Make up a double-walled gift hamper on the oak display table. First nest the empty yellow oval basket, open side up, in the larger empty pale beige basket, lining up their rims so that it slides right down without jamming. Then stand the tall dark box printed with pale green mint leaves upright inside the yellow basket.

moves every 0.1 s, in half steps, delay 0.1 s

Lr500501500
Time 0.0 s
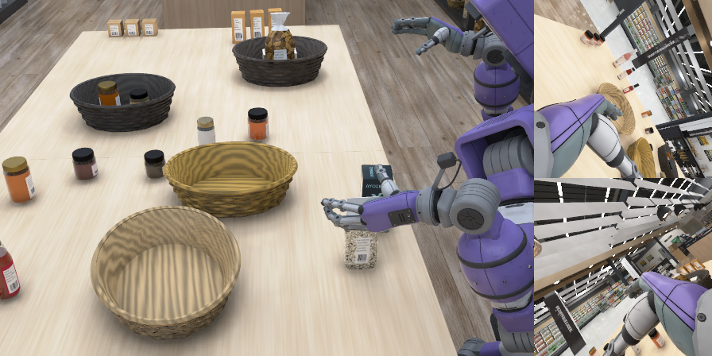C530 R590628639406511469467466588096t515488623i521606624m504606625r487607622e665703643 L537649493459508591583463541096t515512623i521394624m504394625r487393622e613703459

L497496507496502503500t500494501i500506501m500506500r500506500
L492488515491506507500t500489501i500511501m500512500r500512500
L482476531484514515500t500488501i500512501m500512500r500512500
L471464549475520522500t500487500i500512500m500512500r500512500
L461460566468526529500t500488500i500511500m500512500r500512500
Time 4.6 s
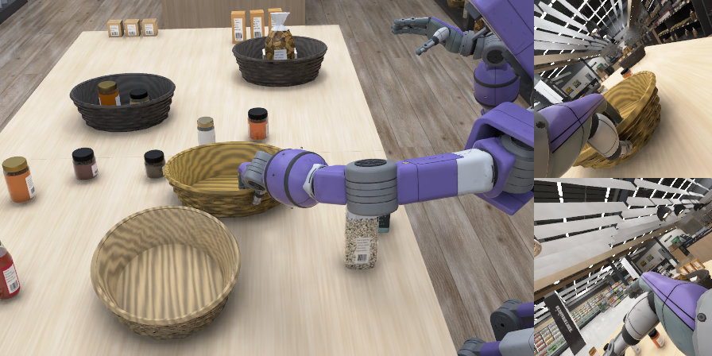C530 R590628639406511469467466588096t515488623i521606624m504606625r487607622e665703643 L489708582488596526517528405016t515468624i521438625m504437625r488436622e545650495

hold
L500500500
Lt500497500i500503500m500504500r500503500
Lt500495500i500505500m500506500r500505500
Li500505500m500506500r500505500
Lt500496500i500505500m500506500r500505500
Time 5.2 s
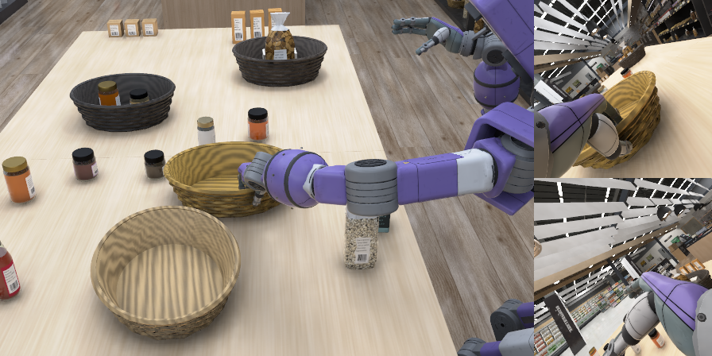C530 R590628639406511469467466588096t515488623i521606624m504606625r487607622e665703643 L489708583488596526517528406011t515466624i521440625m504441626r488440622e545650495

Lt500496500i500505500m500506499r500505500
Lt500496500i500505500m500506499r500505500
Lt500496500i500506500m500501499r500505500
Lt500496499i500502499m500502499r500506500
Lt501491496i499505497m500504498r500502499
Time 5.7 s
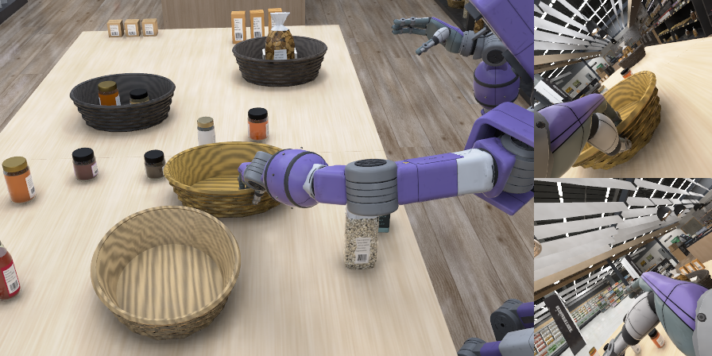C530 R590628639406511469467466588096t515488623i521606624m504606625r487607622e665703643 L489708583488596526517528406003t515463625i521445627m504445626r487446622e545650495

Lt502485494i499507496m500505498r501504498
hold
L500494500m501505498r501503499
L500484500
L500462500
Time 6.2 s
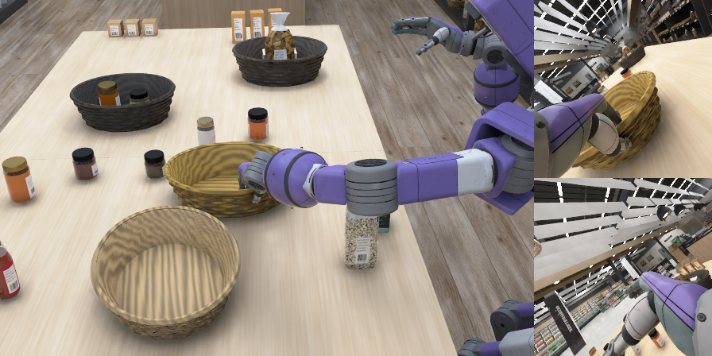C530 R590628639406511469467466588096t515488623i521606624m504606625r487607622e665703643 L489708583488596526517528405001t515463624i521446625m504446625r488447622e545650495

L498444498
L497424496500498500500
L497412492500496500500
L497412490500488502500
L494418489500480502500
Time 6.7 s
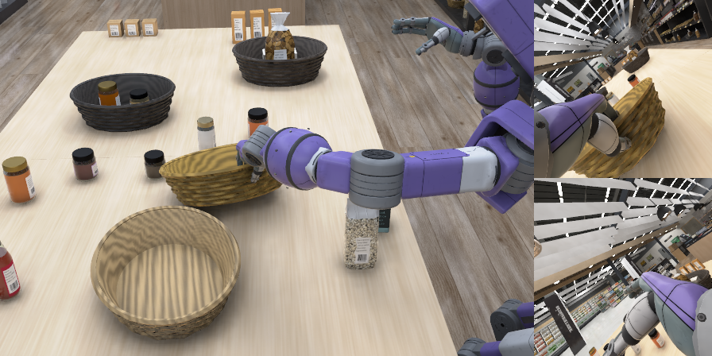C530 R590628639406511469467466588096t515488623i521606624m504606625r487607622e665703643 L489690581488596526519528406001t516462624i521445625m504446626r488446623e546644492

L494428489502472502500
L494436489503466504500
L494442487503460504500t499487495i500508497r500504498
L492442485503460504500
L491448481503462504500e512484484
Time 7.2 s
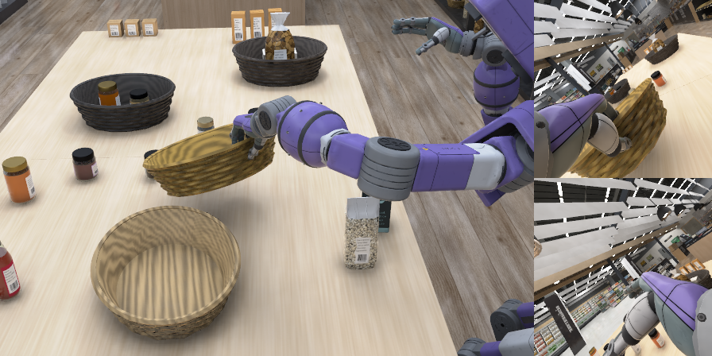C530 R590628639406511469467466588096t515488623i521606624m504606625r487607622e665703643 L487673578479595522545529416002t516463624i521445625m505447626r488447622e550636487

L489448477503460506500
L486450474503460506500
L486454474503460504500
L483456470503460504500
L481460466501460504500
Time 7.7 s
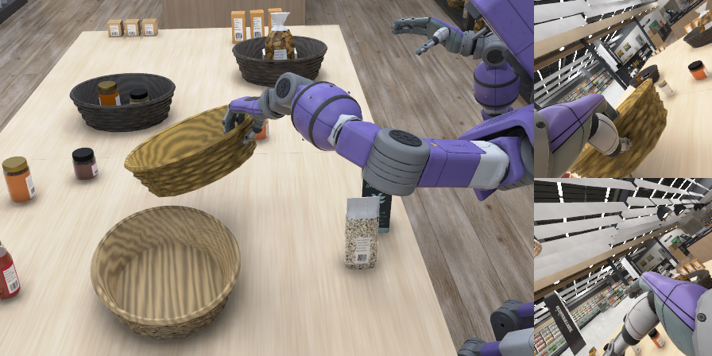C530 R590628639406511469467466588096t515488623i521606624m504606625r487607622e665703643 L483660571470594514571532437002t516463624i521446625m505447626r487447622e552631484

L478466461501460504500
L476470459501460506500
L475476457501460506500
L475482455501460506500
L475492453501462504500
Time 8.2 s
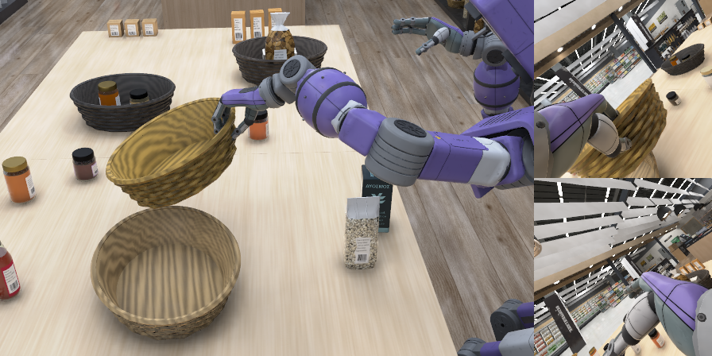C530 R590628639406511469467466588096t515488623i521606624m504606625r487607622e665703643 L477653560464593503588535467002t516463624i521446625m505447626r487447622e553627485

L473498454501462504500
L473504455501460506500
L473510455501460506500
L475520457501462504500t498486496i499507498m500503498r501504498
L476526459501462504500
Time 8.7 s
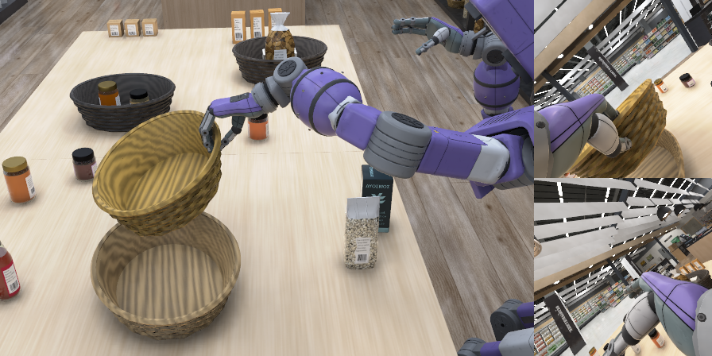C530 R590628639406511469467466588096t515488623i521606624m504606625r487607622e665703643 L470654547462592491593538500002t516463624i521446625m505447626r487447622e553625488

L478532463501460506500
L481536468501464506500
L484540474499470504500
L487538480498478502500
L492528487498488502500
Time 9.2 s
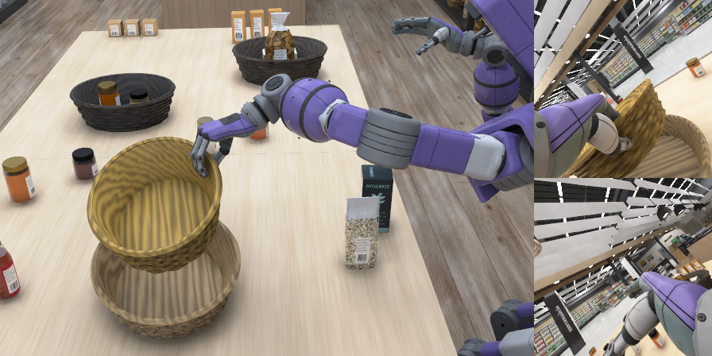C530 R590628639406511469467466588096t515488623i521606624m504606625r487607622e665703643 L464663538464591481587540529002t515463624i521446626m504447625r488447622e550625494

L497518490
L499508496
hold
hold
hold
L500508500
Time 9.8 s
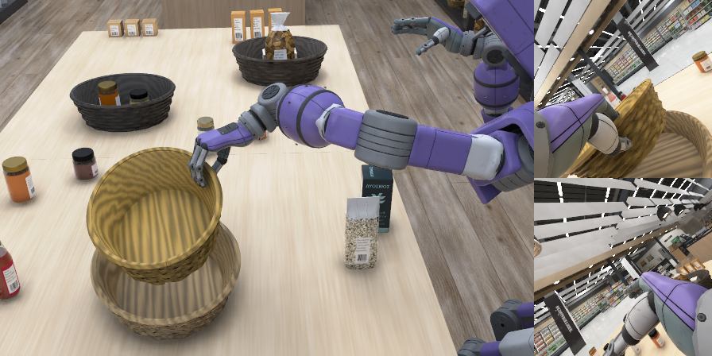C530 R590628639406511469467466588096t515488623i521606624m504606625r487607622e665703643 L464667537465591479586540532002t515463625i521446626m504447625r488447622e549626495

L500520500498500500500
L500540500495500495500
L498556500495502491500
L498570502494504487500
L498576502494504485500
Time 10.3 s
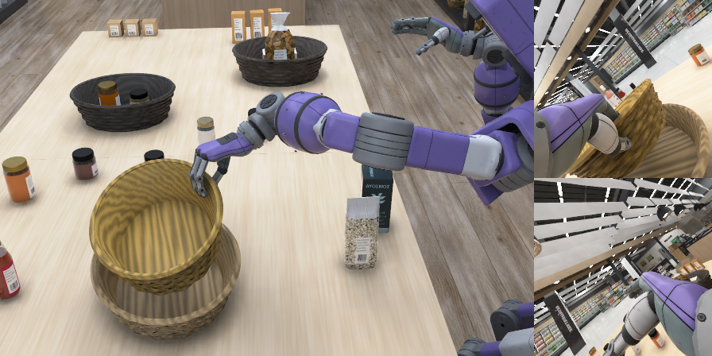C530 R590628639406511469467466588096t515488623i521606624m504606625r487607622e665703643 L463675536469592478587537531002t515463625i521446626m504447625r488447622e548628497

L498576502491504483500
L496574501491504483500
L498570500492504485500
L498564500494502487500
L500554500497502490500
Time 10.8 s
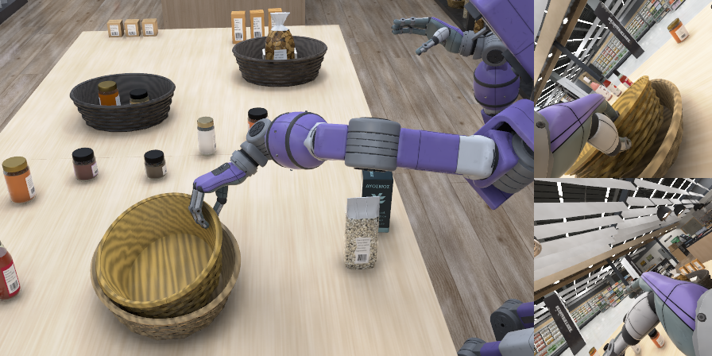C530 R590628639406511469467466588096t515488623i521606624m504606625r487607622e665703643 L463695537482595473593525526001t515463624i521446626m504447625r488448622e545633503

L500542500t498486495m500503499r500501499
L500528500
L500516500500500498500t498489496i500506498m500502500
Lt499496499i500502499m500501500
L498502500t500501500i500499500m500499500r500499500
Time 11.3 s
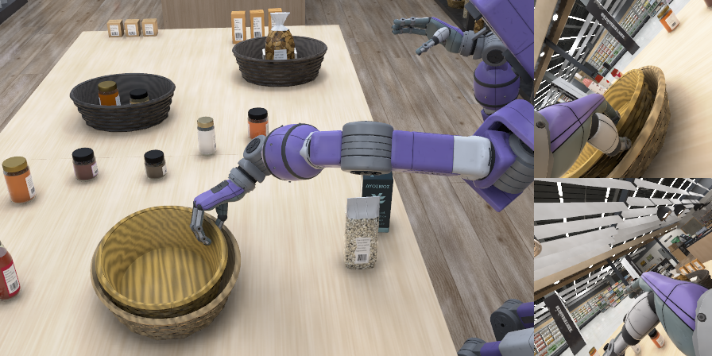C530 R590628639406511469467466588096t515488623i521606624m504606625r487607622e665703643 L463705537486595471595521525001t515463624i521445626m504447625r488449620e544636507

L498500498t500501500i500499500m500498499r500498501
L498498498t500501500i500498500m500497500r500497501
Lt500502500i500498500m500497500r500497500
Lt500505499i500494500m500493500r500493500
Lt500505499r500492500
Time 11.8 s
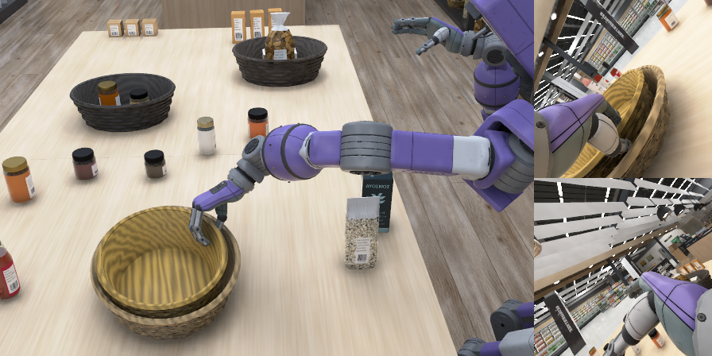C530 R590628639406511469467466588096t515488623i521606624m504606625r487607622e665703643 L463706536487595471595521525007t515466625i521443626m504444625r488447621e544637507

Lt500502500r500493501
L500500500t500502500
hold
Lt499504500i500498499m500497500r500497500
L502496500t499507501i500496500m500495501r500495500
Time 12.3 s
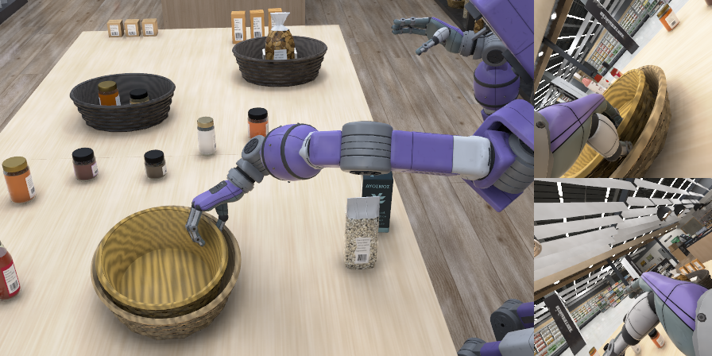C530 R590628639406511469467466588096t515488623i521606624m504606625r487607622e665703643 L463705536487595471595520525015t515468624i521438626m504438625r488438622e544637507

L504490501t499508501i500496500m500496500
L509474505t500507501
L511460508t500506500i500498500m500498500r500498500e506490485
L518440511t500509500i500493500m500493500r500493500e509482480
L524426513502504500500t501500500i500498500m500497500r500498500
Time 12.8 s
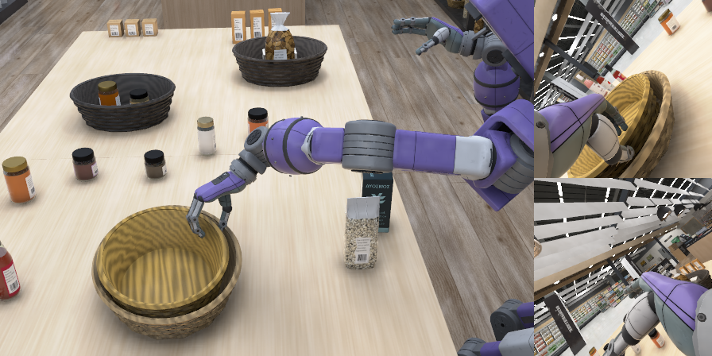C530 R590628639406511469467466588096t515488623i521606624m504606625r487607622e665703643 L465699537487595471595521525029t515477625i521433626m504433625r488432622e544635505

L536418513504516497500t501503500i500494500m500494500r500494500
L547418515505526493500t500507500i500491500m500490500r500490500
L559426517507538491500t500513500i500485500m500485500r500487500
L570438520508548489500t500516500i500483500m500484500r500485500
L578450521508552489500t500517500i500483500m500483500r500483500
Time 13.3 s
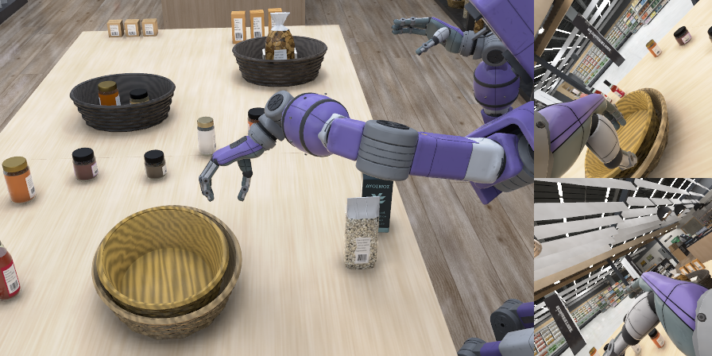C530 R590628639406511469467466588096t515488623i521606624m504606625r487607622e665703643 L477679542485597479599516504057t515489625i521417626m504417625r488418622e550630492

L584456524508554489500t500517500i500484500m500483500r500485499
L587466525508554487500t500512499r500489500
L587472525510554486500i500496499r500493500
L589478527510554486500
L591482527510554486500
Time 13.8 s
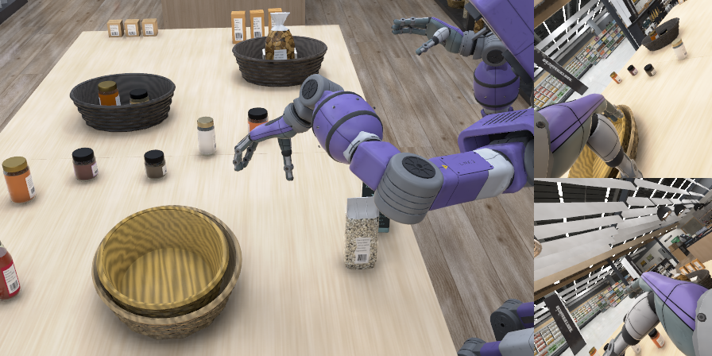C530 R590628639406511469467466588096t515488623i521606624m504606625r487607622e665703643 L499669549488599494590508457095t515509624i521400626m504398625r488397622e556639475

L593486528510554486500
L595488528510554488500
L596494530510554488500
L594496530510554486500
L594500530510556486500
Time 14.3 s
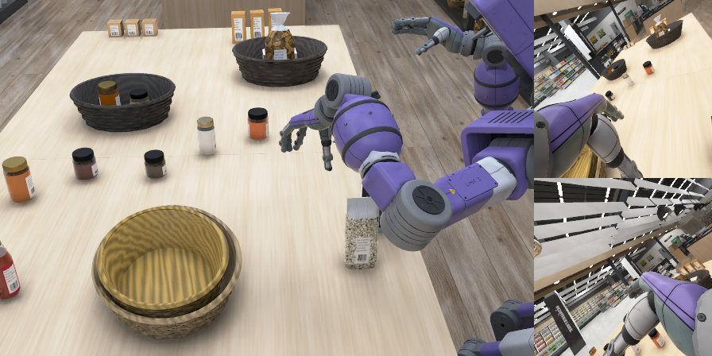C530 R590628639406511469467466588096t515488623i521606624m504606625r487607622e665703643 L524665557497600506560507420094t515509624i521402627m504397625r488397622e559649469

L592504531510554488500
L594508532510554488500
L594512532510554488500
L590518531510552488500
L579522529508548489500
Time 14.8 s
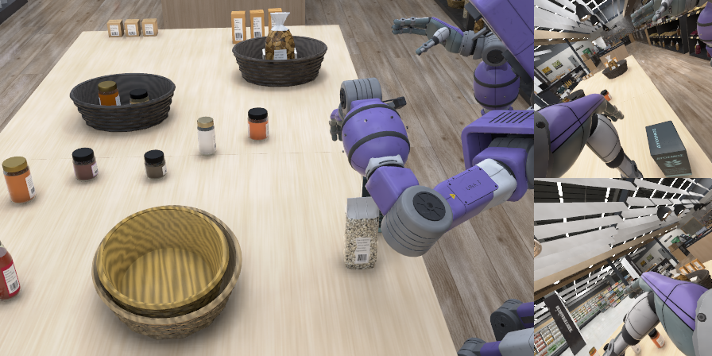C530 R590628639406511469467466588096t515488623i521606624m504606625r487607622e665703643 L549667566511599513516511402094t515509624i521402627m504397625r488397622e559651468

L562528523507538491500
L547530519505526493500
L528526512503514495500
L513518506501506496500
L504510501502502498500
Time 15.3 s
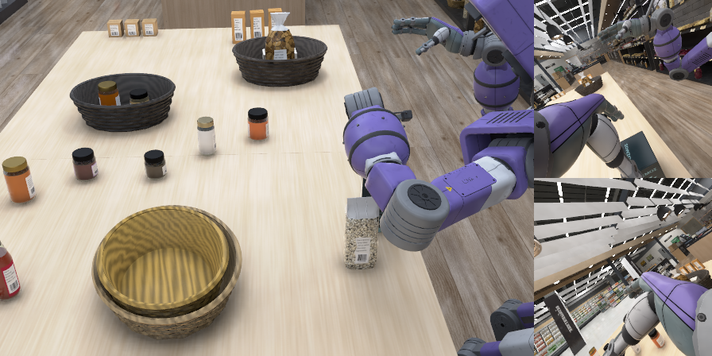C530 R590628639406511469467466588096t515488623i521606624m504606625r487607622e665703643 L562673570520597513491515402094t515509624i521402627m504397625r488397622e558649470

hold
hold
hold
L500508502
L500516502
L500532500
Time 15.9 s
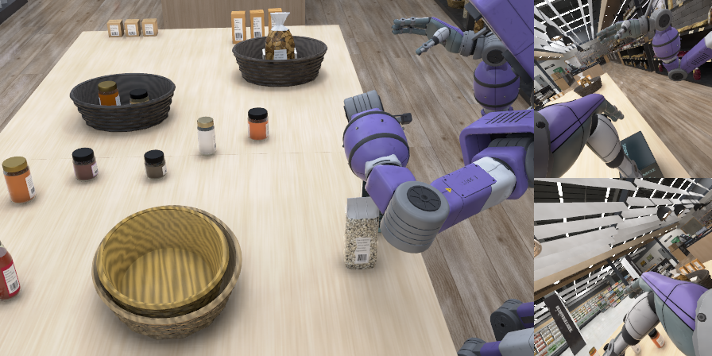C530 R590628639406511469467466588096t515488623i521606624m504606625r487607622e665703643 L563674571520597514491516402094t515509624i521402627m504397625r488397622e558650469

L500544500500502500500
L500552500
L500554500t500496501i500496499m500502500r500502500
L500548500t500493501i500498499m500505500r500504500
L500540500t500494500i500499499r500504500
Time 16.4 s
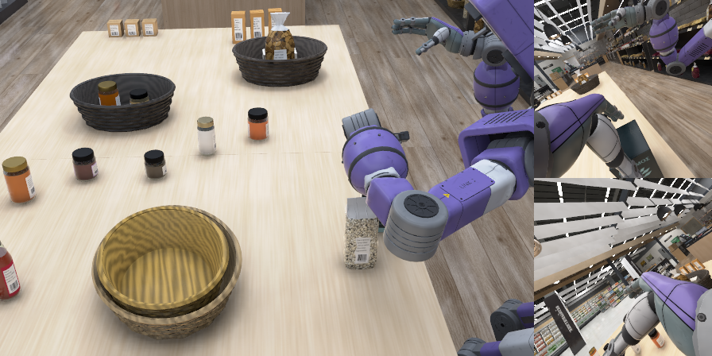C530 R590628639406511469467466588096t515488623i521606624m504606625r487607622e665703643 L563686571521597514490516402094t515508624i521402627m504398625r488397622e559654469

L500524500i500502499m500505500r500505500
L500514500i500503500
Lt500498500i500501500m500501500
Lt500499500i500502500m500501500
hold
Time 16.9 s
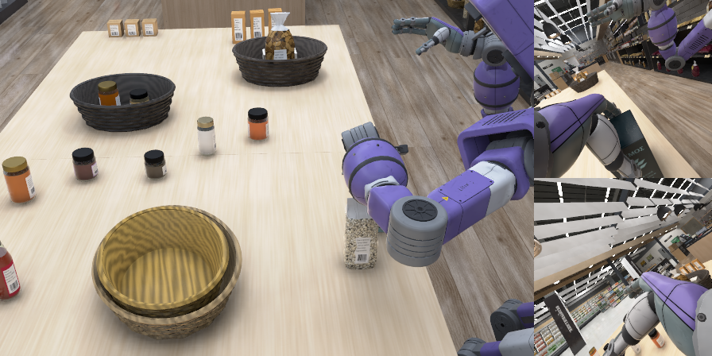C530 R590628639406511469467466588096t515488623i521606624m504606625r487607622e665703643 L563692571520597514490516402081t515501624i521405626m504405625r488404622e560656468

Lt500501500
Lt500497500i500501500m500502500r500502500
Lt500494500i500504500m500505500r500505500
Li500504500
Lt500495500i500504500m500505500r500505500
Lt500495500i500504500m500505500r500505500
Lt500499500i500504500m500505500r500505500
Li500499500m499500500r500505500
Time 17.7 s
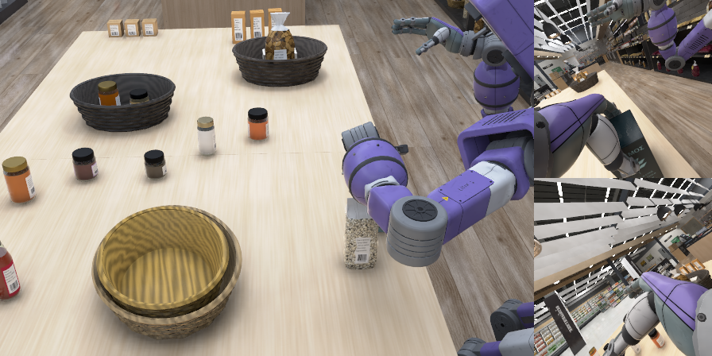C530 R590628639406511469467466588096t515488623i521606624m504606625r487607622e665703643 L563692571520597514490516402069t515495624i521410626m504411625r488411622e560656468

Lt500491500i500503500m500501499
Lt500481499i500508500m500503499r500501500
Lt501475498i500512500m500506499r500503500
Lt501477498m500506500
L498494500t501476498i500513500m500508500r500504500
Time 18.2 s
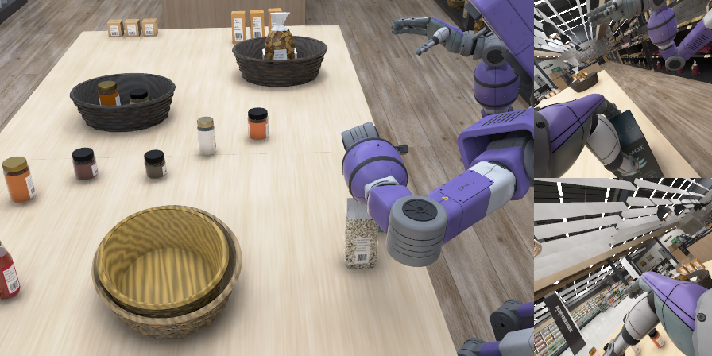C530 R590628639406511469467466588096t515488623i521606624m504606625r487607622e665703643 L563692571520597514490516402066t516493624i521412625m504412625r488413622e560656468

L496484499
L485468496t500476498
L473454494500496500500i500512500r500504500
L456446488500488500500
L439442483500478500500
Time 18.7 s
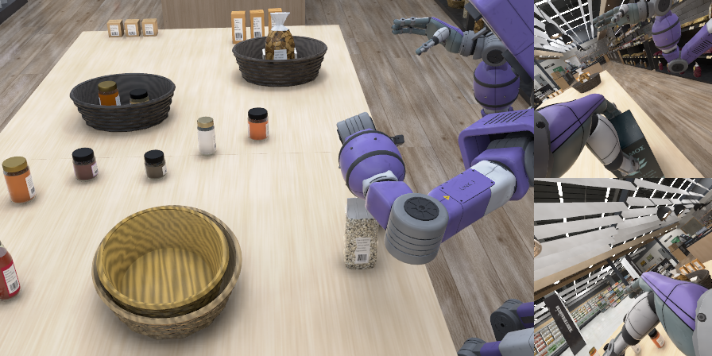C530 R590628639406511469467466588096t515488623i521606624m504606625r487607622e665703643 L559685570520597514492516402066t516494624i521413626m504413625r488414622e559655468

L421444475500468500500
L412450469500464500500
L406458464500460500500
L403464462498460500500e503496493
L403470460498460500500
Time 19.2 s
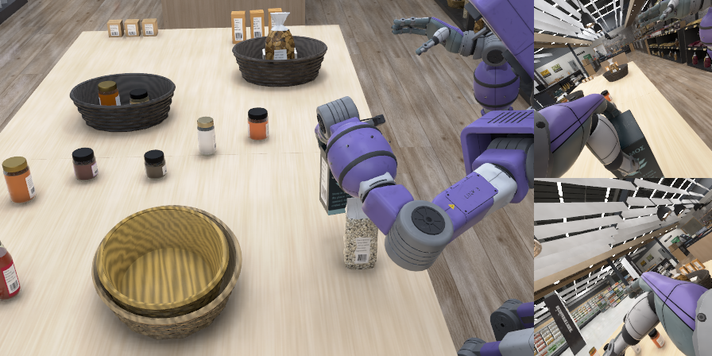C530 R590628639406511469467466588096t515488623i521606624m504606625r487607622e665703643 L537672562516597520522516404066t516494624i521413626m504413625r487414622e561658467

L401474458498460500500
L401476458500458502500
L398480457500458502500
L400484454498460502500
L402486454498460502500
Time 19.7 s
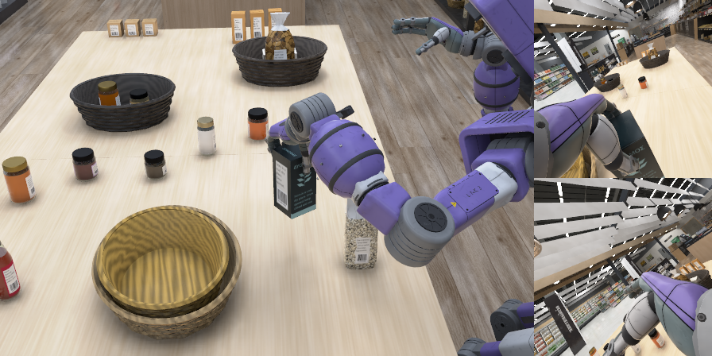C530 R590628639406511469467466588096t515488623i521606624m504606625r487607622e665703643 L510665551508597524555516418066t516494624i521413626m504413625r487414622e561656467

L400488454498458502500
L400490454500458502500
L402492454500460502500
L402494452498460502500
L400496450498460502500
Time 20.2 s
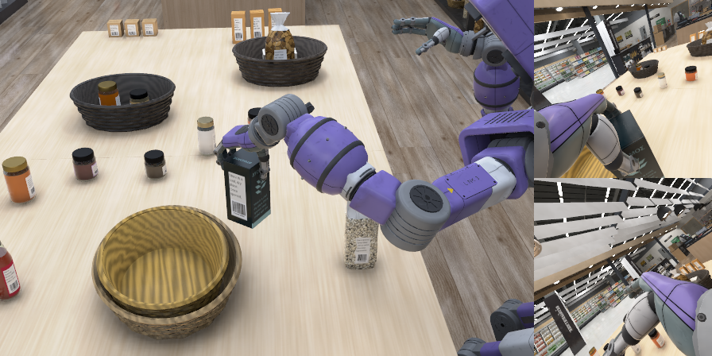C530 R590628639406511469467466588096t515488623i521606624m504606625r487607622e665703643 L484663539499597525581516444066t516494624i521413626m504413625r487414622e559649469

L402498452498460502500
L403500450498460502500
L406502451498460502500
L412506453498462502500
L417506456498466502500
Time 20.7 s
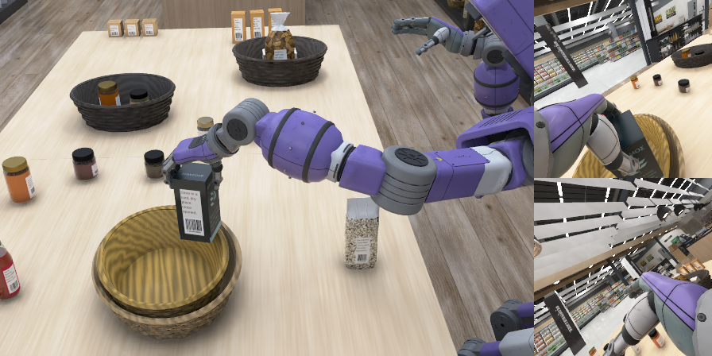C530 R590628639406511469467466588096t515488623i521606624m504606625r487607622e665703643 L459663525491597523596515476066t516494624i521413626m504413625r487414622e554637478

L429508460498474502500
L445508468498482502500
L462506477
L478504489498496502500
L489502496
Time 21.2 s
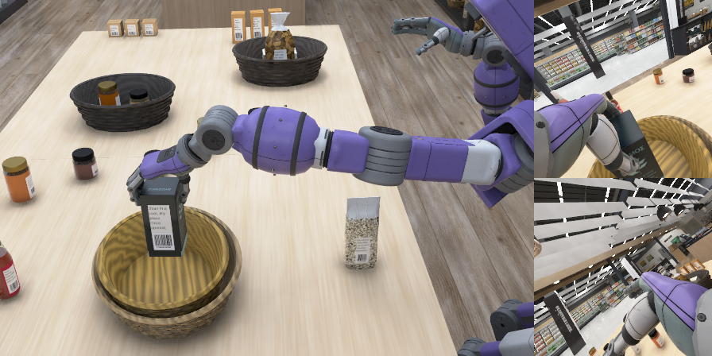C530 R590628639406511469467466588096t515488623i521606624m504606625r487607622e665703643 L444665517487597521599515492066t516494624i521413626m504413625r487414622e548633493

hold
Lt499476498r501504500
hold
L500500500
L502508500
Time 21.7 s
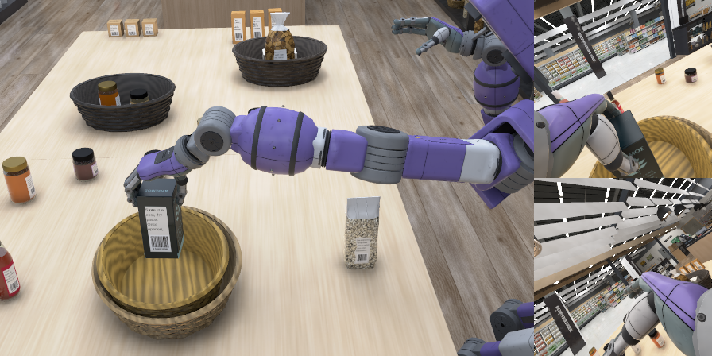C530 R590628639406511469467466588096t515488623i521606624m504606625r487607622e665703643 L444665516486597520598516493066t515494624i521413626m504413625r488414622e547634495

L502518498
L502536498
L501552496
L502562498502500500500
L500564498
